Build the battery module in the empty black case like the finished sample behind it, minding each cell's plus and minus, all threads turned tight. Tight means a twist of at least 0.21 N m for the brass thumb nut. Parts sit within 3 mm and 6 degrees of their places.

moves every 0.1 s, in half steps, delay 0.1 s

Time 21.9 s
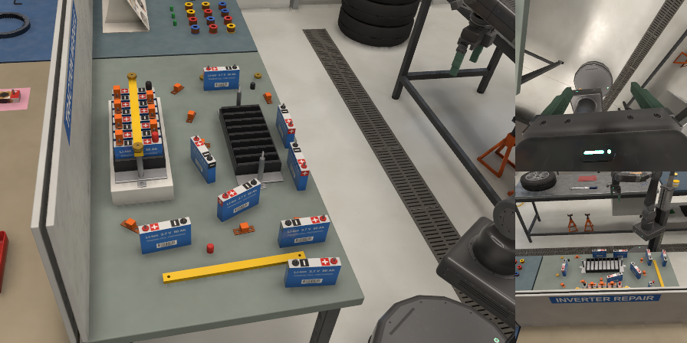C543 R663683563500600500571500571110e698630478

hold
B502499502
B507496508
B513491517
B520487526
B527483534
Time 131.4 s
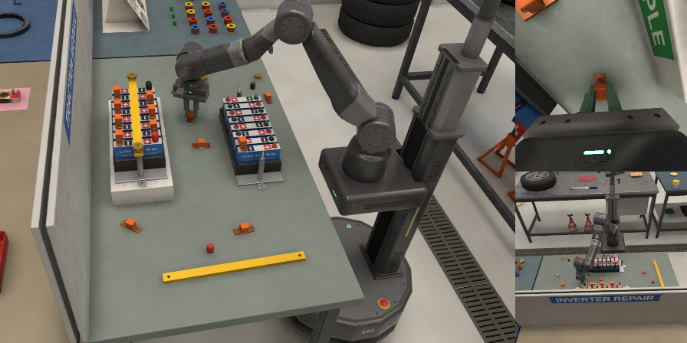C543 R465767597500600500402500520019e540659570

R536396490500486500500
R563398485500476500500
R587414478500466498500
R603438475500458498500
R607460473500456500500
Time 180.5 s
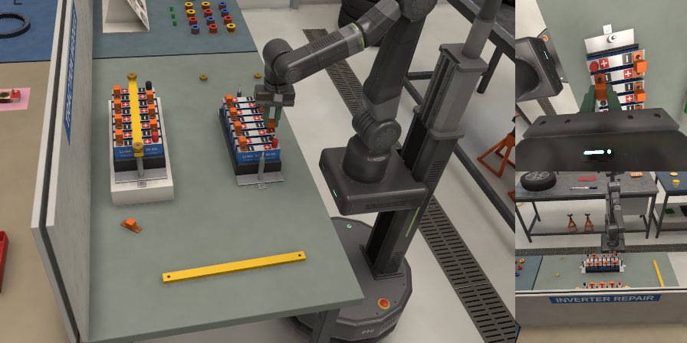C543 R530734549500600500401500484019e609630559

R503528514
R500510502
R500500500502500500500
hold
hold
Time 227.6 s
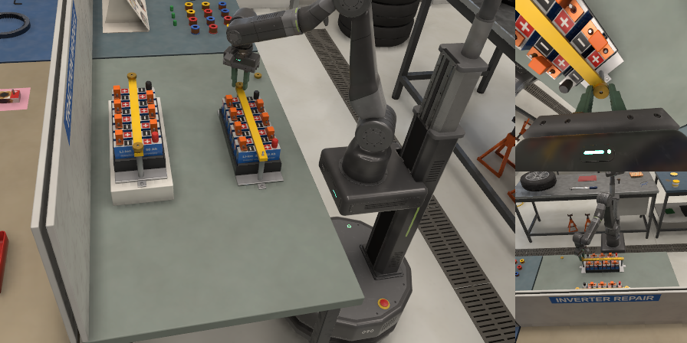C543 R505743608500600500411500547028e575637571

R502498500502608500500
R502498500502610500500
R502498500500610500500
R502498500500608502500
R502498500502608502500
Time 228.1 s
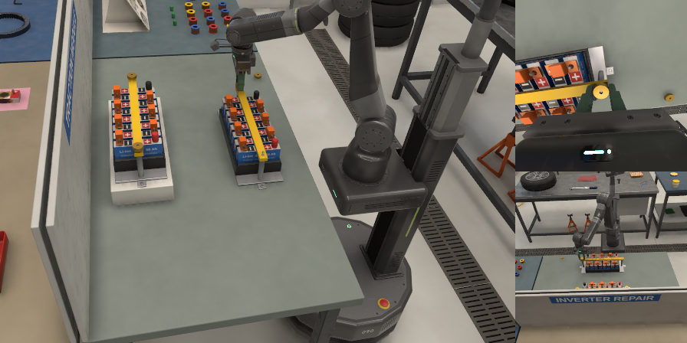C543 R505743608501600500494500600028e575638571

R502498500502608500500
R502498500500608500500
R502498500500608500500
R502498500502608500500
R502498500502610500500
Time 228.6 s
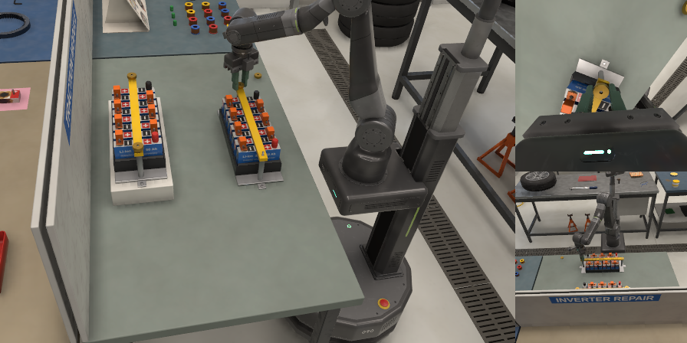C543 R505743608500600500582500557028e575637571

R502498500500610500500
R502498500500608500500
R502498500502608500500
R502498500502608500500
R502498500500608500500
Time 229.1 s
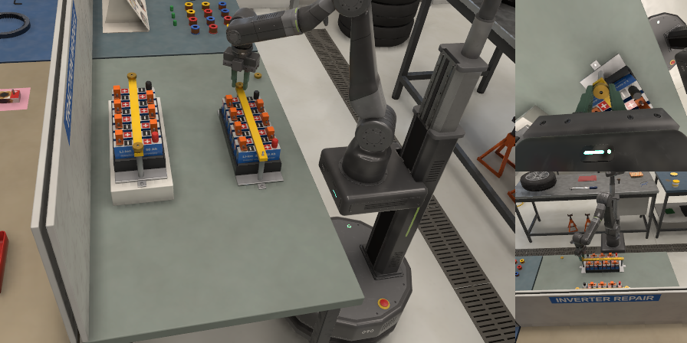C543 R505743608500600500591500459028e575637571

R502498500500608500500
R502498500500608500500
R502498500502608500500
R502498500502602500510
R502498500500566500508
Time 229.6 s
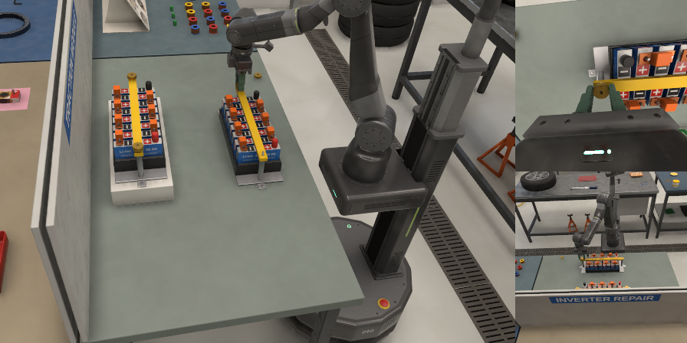C543 R505743608500600500514500401028e575637571

R502498500500526502500
hold
R502498498
hold
hold
hold
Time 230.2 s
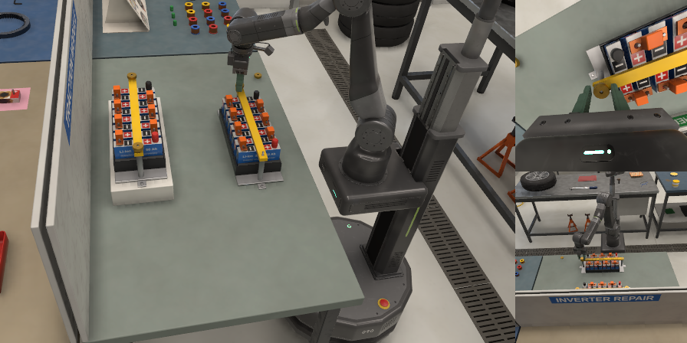C543 R505743609500600500493500400036e576637571

hold
R502498498500456500500
R502498498500410500500
R502500500500392500500
R502500500502392500500
R502498500502392500500
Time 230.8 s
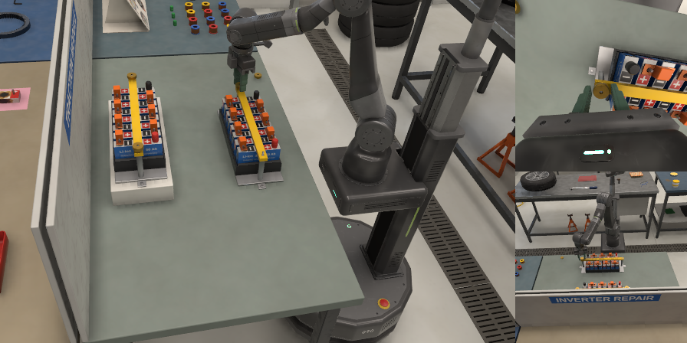C543 R505743609500600500554500416036e575637571

R502498498500392500500
R502498498500392498500
R502500498500392498500
R500500500500392500500
R502498500500392500500
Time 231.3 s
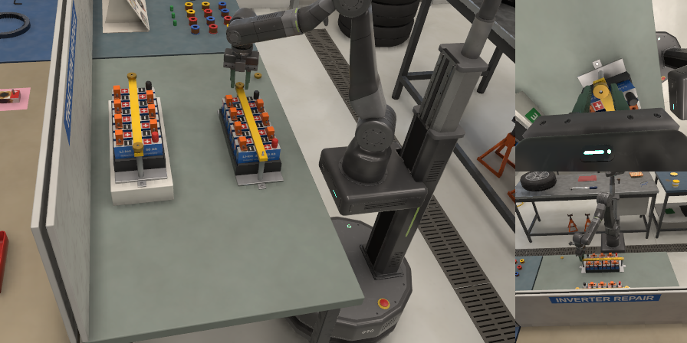C543 R505743608501600500600499502036e575637571

R502498500500392500500
R502498498500390500500
R502498498500390500500
R502498498500392500500
R502500500500392498500
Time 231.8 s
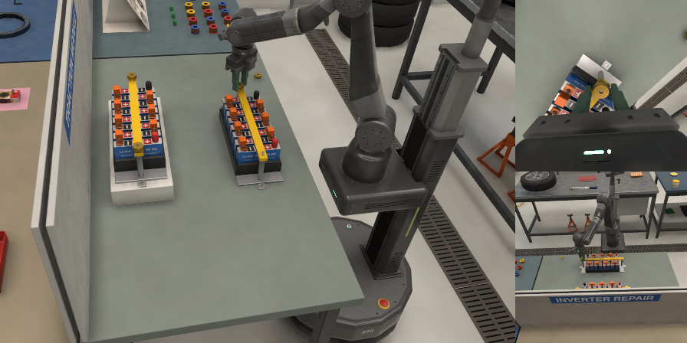C543 R505743608500600500549500587036e576637571

R502500500500392498500
R502498500500392500500
R502498498500392500500
R502498498500392500500
R500500498500392500500
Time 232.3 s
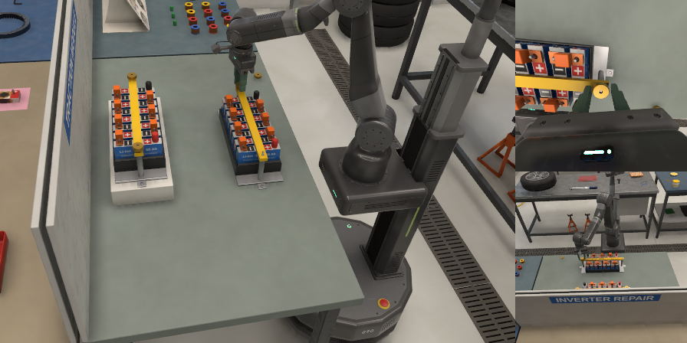C543 R505743608500600500452500588036e575637571

R502500500500392500500
R502498500500392500500
R502498500500392500500
R502498498500392500500
R502500498500390500500
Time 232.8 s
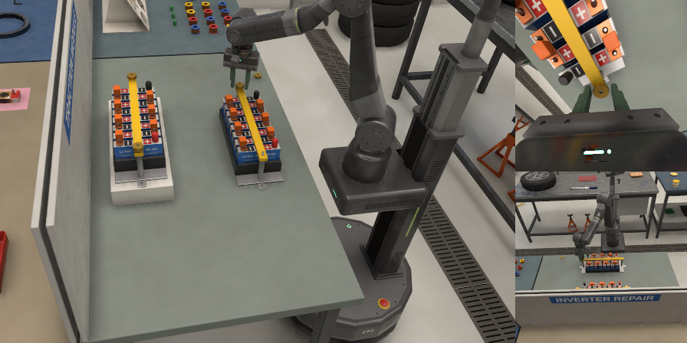C543 R505743609500600500400500504036e575637571

R502498498500390500500
R502498500500392500500
R502498500500400500464
R502500498500436500500
R502500498500474500500
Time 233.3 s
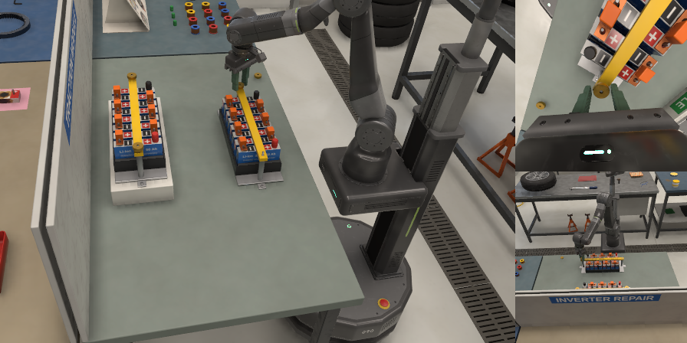C543 R505743609500600500439500420036e575637571

hold
hold
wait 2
R502498500500546500500
R502498500500592502500
R502498500500606502500
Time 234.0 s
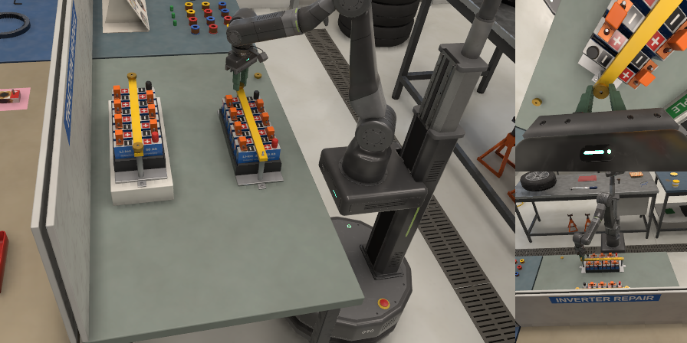C543 R505743608500600500433500426028e575637571

R502498500500608500500
R502498500500608500500
R502498500500608500500
R502498500500608500500
R502498500500608500500
